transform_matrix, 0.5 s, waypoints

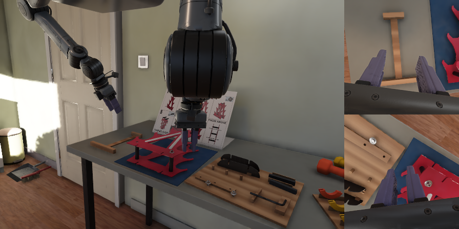R 203 -155 121, 0 0 -100, -64 77 0, 20. L 285 287 174, 45 -12 -89, -26 -97 0, 53. Base. Camera -415 -477 400, 82 52 -24, 54 -84 4
right matrix: -0.772 -0.636 -0.001 0.203 -0.636 0.772 0.002 -0.155 0.000 0.002 -1.000 0.121; gripper: 0.020
left matrix: 0.855 -0.261 0.449 0.285 -0.230 -0.965 -0.123 0.287 0.465 0.002 -0.885 0.174; gripper: 0.053
base: 0.000 0.000 0.000

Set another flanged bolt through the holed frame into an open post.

right matrix: 0.007 -1.000 -0.002 0.199 -1.000 -0.007 0.002 -0.198 -0.002 0.002 -1.000 0.113
left matrix: 0.855 -0.261 0.449 0.285 -0.230 -0.965 -0.123 0.287 0.466 0.002 -0.885 0.174
